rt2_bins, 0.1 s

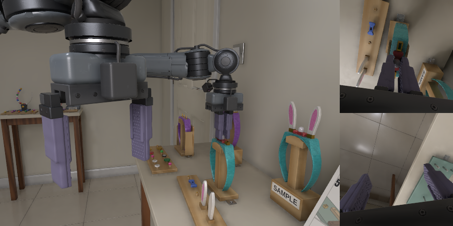R 532 25 259, 0 0 -100, 0 100 0, 94. L 416 468 180, 0 0 -100, 50 86 0, 13. Base. Camera 775 -109 366, -70 69 -18, 71 71 0

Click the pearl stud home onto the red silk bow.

0 128 128 128 128 128 128 0 128 128 128 128 128 128 163 128 128 128
